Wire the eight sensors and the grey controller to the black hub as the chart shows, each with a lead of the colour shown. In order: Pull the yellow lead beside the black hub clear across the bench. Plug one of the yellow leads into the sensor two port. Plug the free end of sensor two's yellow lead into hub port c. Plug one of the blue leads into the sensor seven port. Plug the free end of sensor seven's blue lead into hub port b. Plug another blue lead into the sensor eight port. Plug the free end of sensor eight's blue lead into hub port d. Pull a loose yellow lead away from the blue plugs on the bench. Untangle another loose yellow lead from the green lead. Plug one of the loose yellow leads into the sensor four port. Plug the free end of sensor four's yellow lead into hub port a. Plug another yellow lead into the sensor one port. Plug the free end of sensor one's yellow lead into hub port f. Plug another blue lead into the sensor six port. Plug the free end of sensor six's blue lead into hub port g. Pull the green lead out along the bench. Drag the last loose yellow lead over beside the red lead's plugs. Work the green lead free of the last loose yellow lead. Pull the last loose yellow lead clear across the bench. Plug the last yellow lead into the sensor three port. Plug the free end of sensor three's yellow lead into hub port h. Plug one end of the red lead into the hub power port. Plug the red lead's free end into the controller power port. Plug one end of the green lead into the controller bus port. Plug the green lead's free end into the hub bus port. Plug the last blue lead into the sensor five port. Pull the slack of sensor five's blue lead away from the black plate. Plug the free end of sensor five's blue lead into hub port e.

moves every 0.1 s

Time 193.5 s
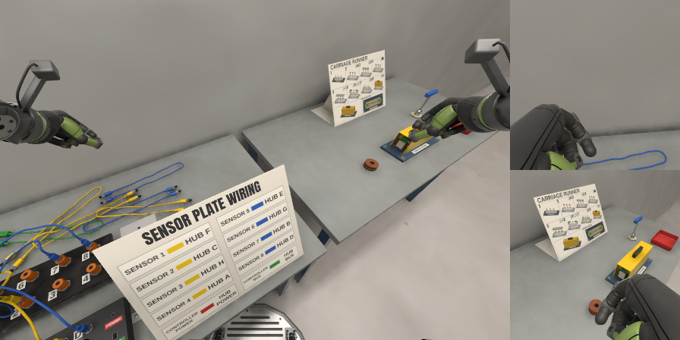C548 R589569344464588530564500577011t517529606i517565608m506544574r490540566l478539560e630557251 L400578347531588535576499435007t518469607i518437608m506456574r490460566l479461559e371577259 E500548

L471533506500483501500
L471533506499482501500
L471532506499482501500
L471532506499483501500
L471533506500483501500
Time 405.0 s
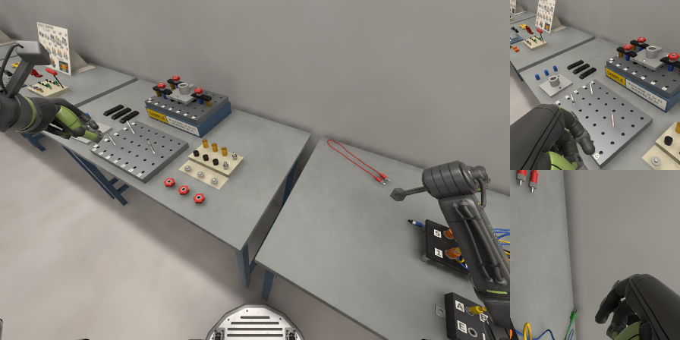C548 R636608322572561468541500591013t517527607i518567607m506544574r490540566l479539559e609606248 L408569344536588530564500423011t517472606i517435608m506457574r490460566l479461559e376581267 E500548

R476530521505501509500
R479533519504501508500
R482537516503501508500
R486540513503501507500
R492543509503500505500
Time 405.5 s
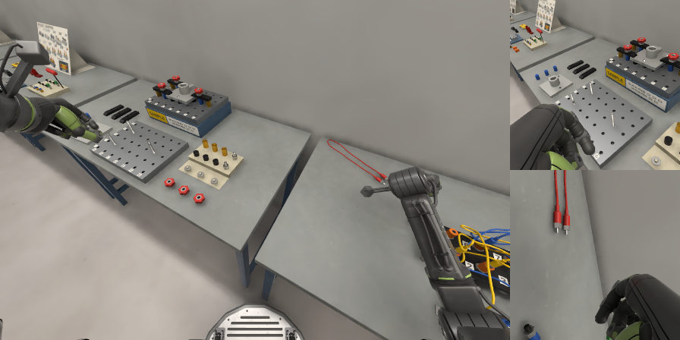C548 R626629332562573470543501590013t517527607i518567607m506544574r490540566l479539559e598614253 L408569344536588530564500423011t517472606i517435608m506457574r490460566l479461559e376581266 E500548

R498540504502500503500
R503532499
R505521497e501501492
R504509498
hold
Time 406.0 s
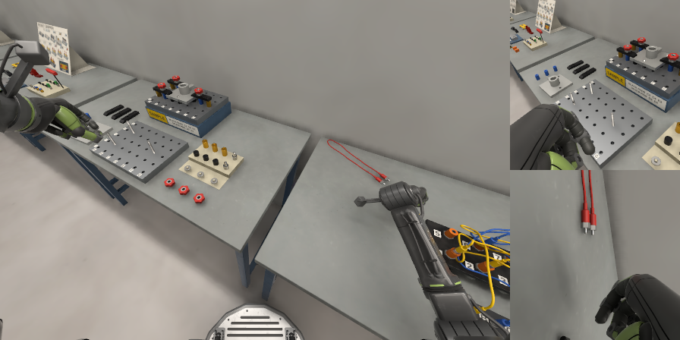C548 R627641332561574471543500590013t517527607i518567607m506544574r490540566l479539559e595617250 L408569344536588530564500423011t517472606i517435608m506457574r490460566l479461559e376581267 E500548

R500499499
hold
R502501498
R508506494
R513511491
R517515488501500501500
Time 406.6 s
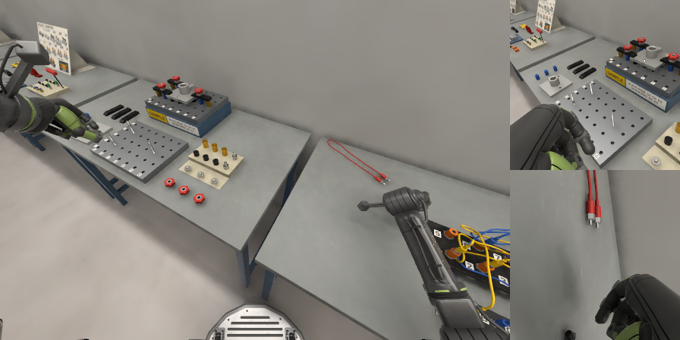C548 R631645329561574471542500591013t517527607i518567607m506544574r490540566l479539559e596617247 L408569344536588530564500423011t517472606i517435608m506457574r490460566l479461559e376581267 E500548

R517515488
R512511492
R507506496
hold
R500500499
hold
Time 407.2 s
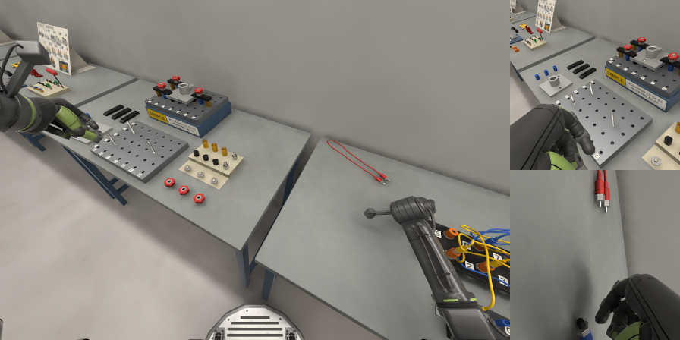C548 R636650327560575472542500591013t517527607i518567607m506544574r490540566l479539559e598616242 L408569344536588530564500423011t517472606i517435608m506457574r490460566l479461559e376581267 E500548

hold
R500500499
R500502499
R500504499
R500505499
R500505499
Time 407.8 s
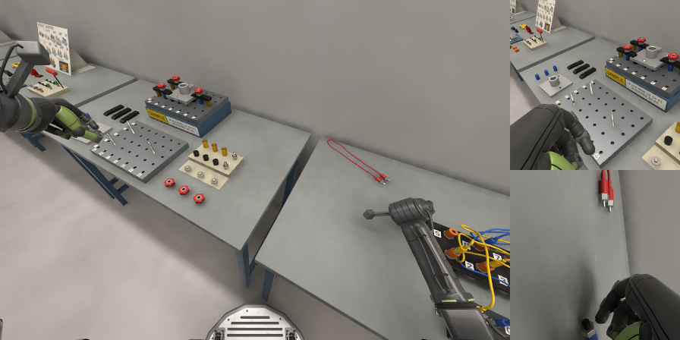C548 R636651327560575472542500591013t517527607i518567607m506544574r490540566l479539559e597617242 L408569344536588530564500423011t517472606i517435608m506457574r490460566l479461559e376581267 E500548

R500504499
R500504499
R501505499
R501505499
R500505499
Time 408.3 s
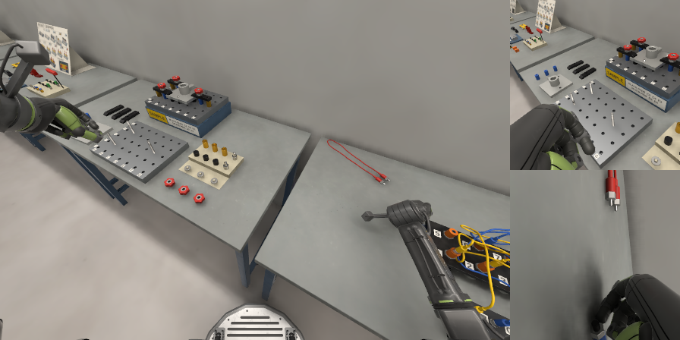C548 R636654327561574472542500591013t517527606i518566607m506544574r490540566l479539559e597617242 L408569344536588530564500423011t517472606i517435608m506457574r490460566l479461559e376581267 E500548

R500499499
hold
Ri500501501
hold
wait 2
Rt500505500i500495500
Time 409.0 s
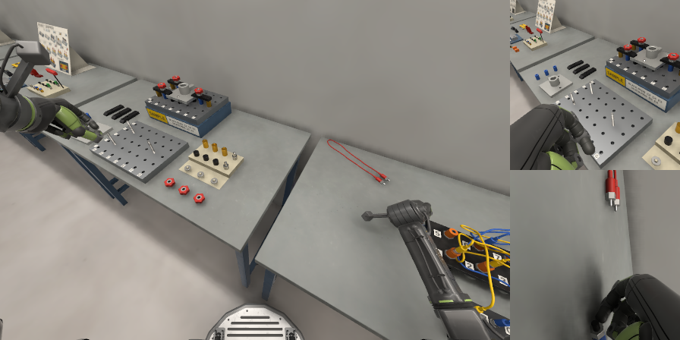C548 R636654327560575472542500591014t517527606i518567608m506544574r490540566l479539559e597617242 L408569344536588530564500423011t517472606i517435608m506457574r490460566l479461559e376581267 E500548

hold
R500500499i501495500
Ri501495500
Rt501501500i501495500
R500501499t500502500i500495500
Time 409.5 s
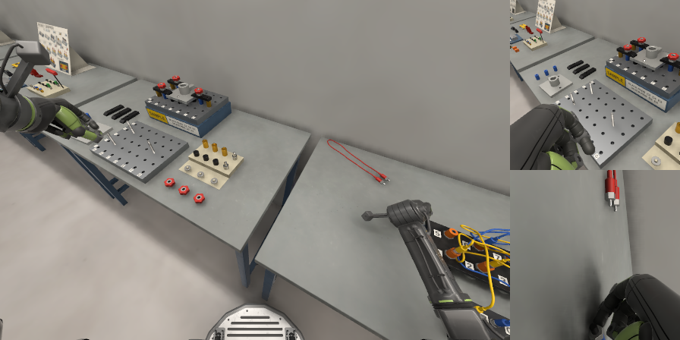C548 R636654327560575472542500591005t517532607i518560608m506544574r490540566l479539559e597617242 L408569344536588530564500423011t517472606i517435608m506457574r490460566l479461559e376581267 E500548

Rt501499500i500499500
Rt500501499i500498499m500500499r500500499l500500499
R500500498t501504497i501496497m500500497r500500497l501500497
Rt501505497i501495497
R500500499m500500497r500500497l501501497
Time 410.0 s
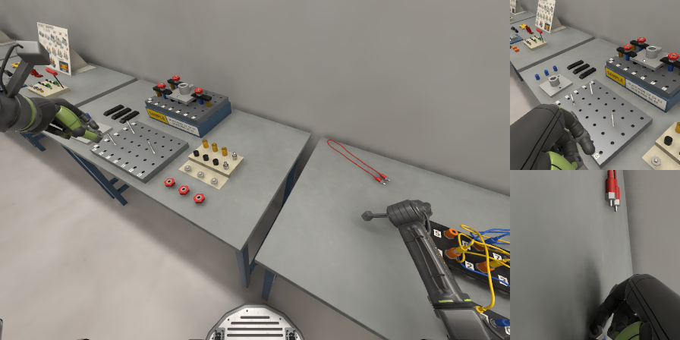C548 R636654327560575472542500591003t517533605i518559607m507544572r490540564l479539557e596617242 L408569344536588530564500423011t517472606i517435608m506457574r490460566l479461559e376581267 E500548

Rt500502500i500495499m500500497r500500497
R500500499i500496499m500500497r500500497l500500498
Ri501495498m500500497r500500497l500500498
Rt500503499m500500497r500500497l500500498
Ri501494497m500500497l500501498
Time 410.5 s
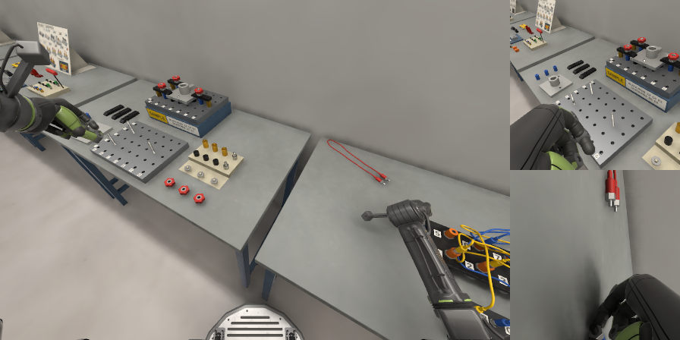C548 R636654327560575472542500591003t517533606i518559608m507544567r490540559l479540553e597617242 L408569344536588530564500423011t517472606i517435608m506457574r490460566l479461559e376581267 E500548

Rt501504498i501493497m500500497r500501498l500501498
R501500501t501507496i502491495
R501498505t501509496i502489495m500501498r500501499l500501499
R502497512500502500500t501510496i502489494r499501499
R505495518500504499500t501508497i502490495m500501498
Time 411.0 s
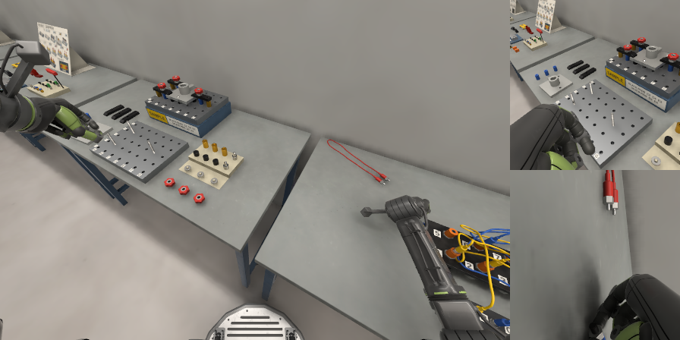C548 R636653330560575470544500590003t517534605i518558608m507545563r490542557l478542551e596617246 L408569344536588530564500423011t517472606i517435608m506457574r490460566l479461559e376581267 E500548

R508493520500506499500t500504499i501493497r500501499l500500499
R509493519500507500500t500503499i501494497r500501499
R509495519500507500500
R510496519500507500500r500501499
R510497520500507500500t500504499
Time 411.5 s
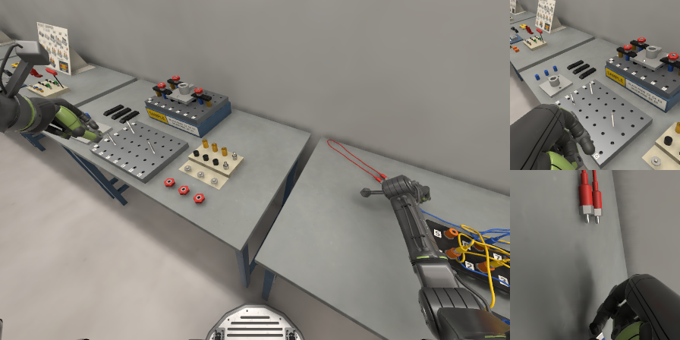C548 R641651341555574462556501583003t517534606i518558608m507545562r490543556l478542550e593615262 L408569344536588530564500423011t517472606i517435608m506457574r490460566l479461559e376581266 E500548

R510498521500507500500t501505498i502492495
R510500520501507499500t501506498
R509501520501507499500t501507497i502490494
R506503515500505500500t501508496
R503504507t501510496i502489493
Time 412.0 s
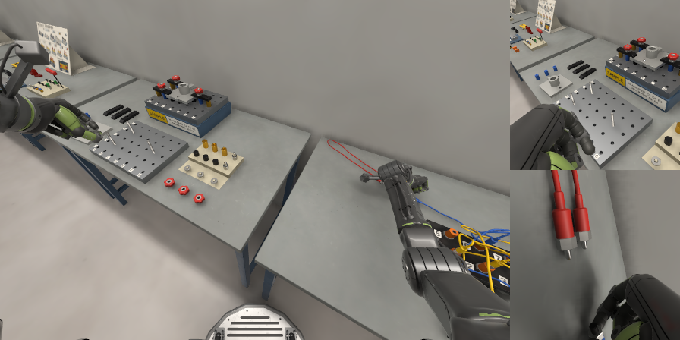C548 R645653350551574455565501576003t517534606i519558608m507545562r490543556l478542550e589608279 L408569344536588530564500423011t517472606i517435608m506457574r490460566l479461559e376581266 E500548

R501504501t501508497i502490494
Rt500504499i501493496
R500499499501500500500t500503499i500494496
hold
hold
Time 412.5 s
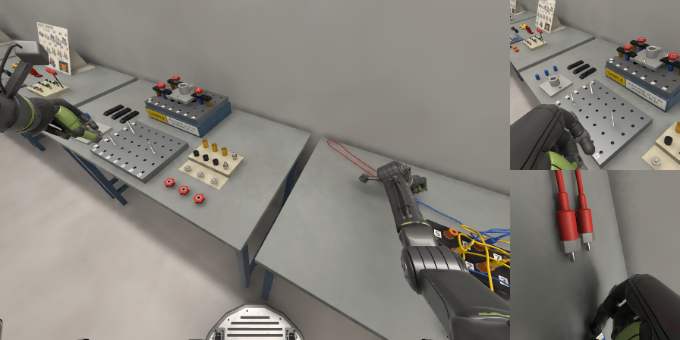C548 R645654351551574456565500576003t517534606i518558608m507545562r490543556l478542550e588607280 L408569344536588530564500423011t517472606i517435608m506457574r490460566l479461559e376581266 E500548

R499498499t500503499i501495497
R499497500t500501500i500498499
R499498500t500499500i500501500
Rt500497500i500503500
Rt500495500i500504500
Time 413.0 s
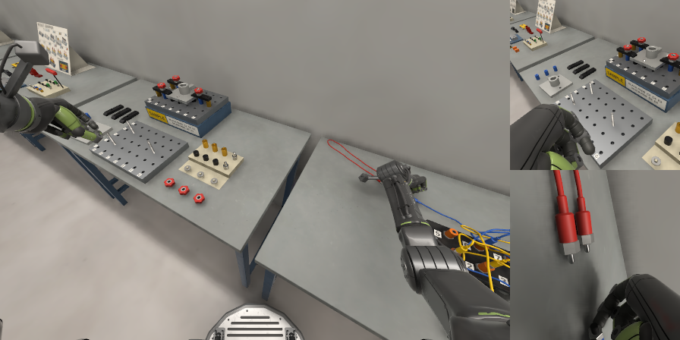C548 R645653351551574456565500576007t517532606i518561608m507545562r490543556l478542550e588607280 L408569344536588530564500423011t517472606i517435608m506457574r490460566l479461559e376581266 E500548

Rt500492500i499508499m500499504r500499504l501498502
Rt500496500i499506499m500498507l501498505
Rm500499508r500498507l500499504
Rm500500506l500499506
Rm500500505r500501503
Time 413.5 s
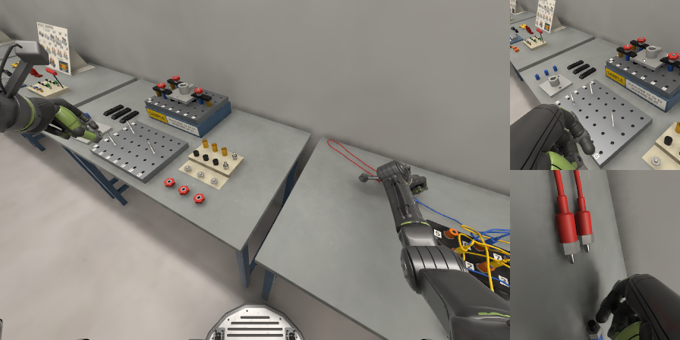C548 R645653351551574456565500576014t517526606i517567607m507543572r490541563l478539557e588607280 L408569344536588530564500423011t517472606i517435608m506457574r490460566l479461559e376581266 E500548

Rr500500502l501500504
Rr500500502
R500495498501499501500r500499502l500500501
R501485498503500502500
R502478497505501505500
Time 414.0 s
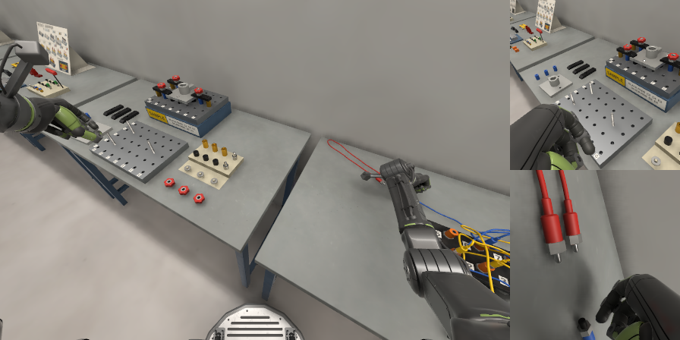C548 R645649351549577459565499576014t517527606i517568607m507543574r490541566l478539560e589608278 L408569344536588530564500423011t517472606i517435608m506457574r490460566l479461559e376581266 E500548

R504482496508501509500
R505489495511501512500
R505493495512501514500
R505494495512502514500
R505494495512502514500
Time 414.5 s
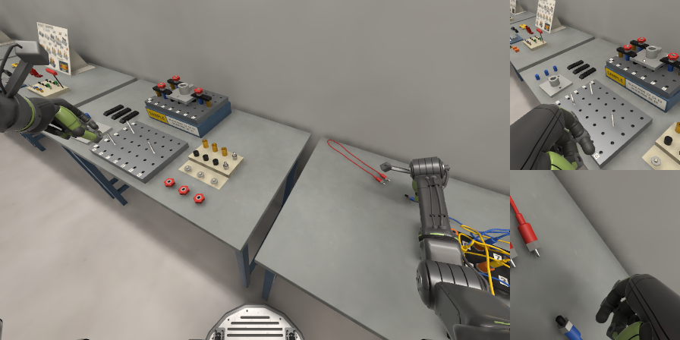C548 R647645350528593475567499574014t517527606i517568607m507543574r490541566l478539560e593609272 L408569344536588530564500423011t517472606i517435608m506457574r490460566l479461559e376581266 E500548

R505494495512501513500
R505494495512501513500
R505495495512501514500
R505495494512501514500
R506495494512501514500
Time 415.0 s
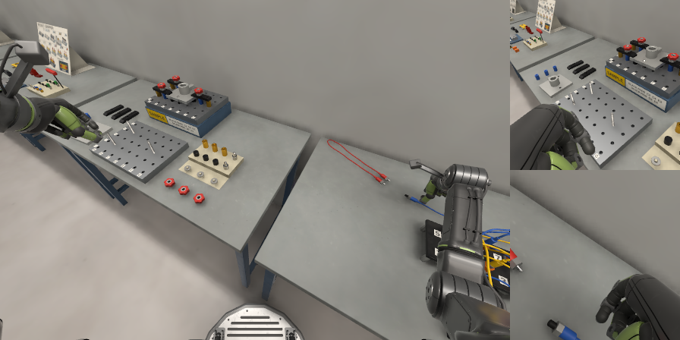C548 R648643348503600497569500572014t517527606i517568607m507543574r490541566l478539560e596611266 L408569344536588530564500423011t517472606i517435608m506457574r490460566l479461559e376581266 E500548

R506495495513500513500
R505496495512499513500
R504496495512498514500
R505496494512498514500
R505497494512497513500
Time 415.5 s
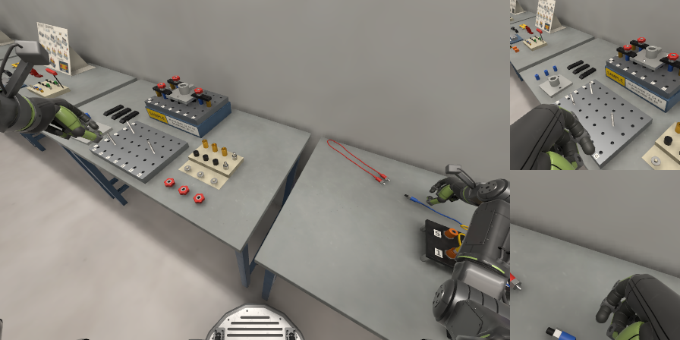C548 R650641346477595520567500574014t517527606i517568607m507543574r490541566l478539560e598611262 L408569344536588530564500423011t517472606i517435608m506457574r490460566l479461559e376581266 E500548

R505496495511497512500
R504496496509498510500
R503497497507498507500
hold
hold
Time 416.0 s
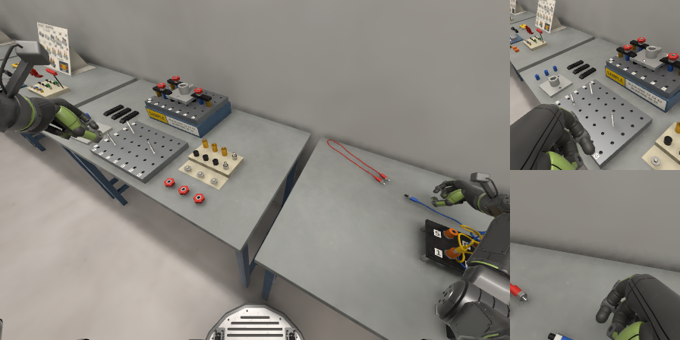C548 R651640346464588531564499577014t517527606i517568607m507543574r490541566l478539560e600610261 L408569344536588530564500423011t517472606i517435608m506457574r490460566l479461559e376581267 E500548

hold
hold
R495506502500501500500
R492514505500502500500
R489520507499503500500
R489521508499503500500
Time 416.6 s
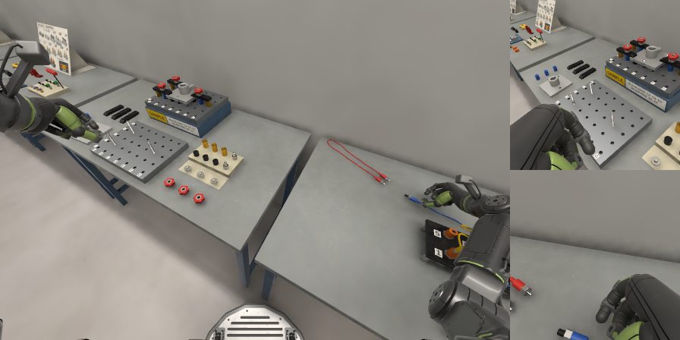C548 R648647348465588531567500575014t517527606i517568607m507543574r490541566l478539560e597612262 L408569344536588530564500423011t517472606i517435608m506457574r490460566l479461559e376581267 E500548

R491516506500502500500
R495509503
hold
R500500500
hold
hold
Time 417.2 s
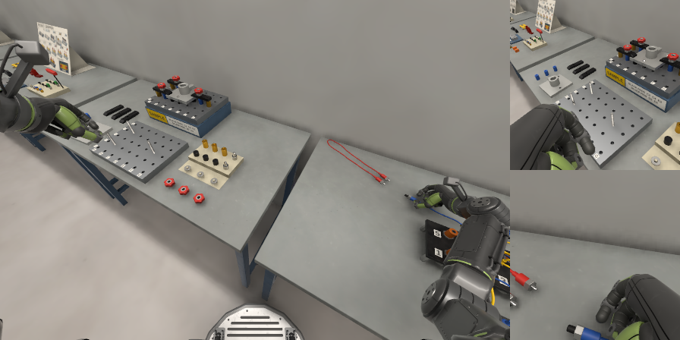C548 R646651350465588531568500574014t517527606i517568607m507543574r490541566l478539560e594613263 L408569344536588530564500423011t517472606i517435608m506457574r490460566l479461559e376581266 E500548

hold
R500500499
R501502499
R501503499
R500504499
R499505499
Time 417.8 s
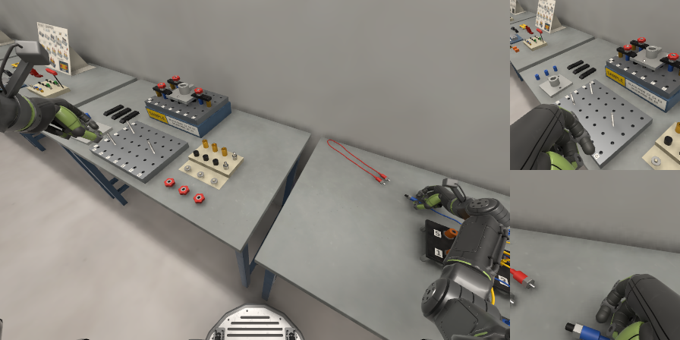C548 R647653350465588531567500574014t517527606i517568607m507543574r490541566l478539560e595613263 L408569344536588530564500423011t517472606i517435608m506457574r490460566l479461559e376581266 E500548

R499506499
R500506498
R500506498
R500506498
R500506499
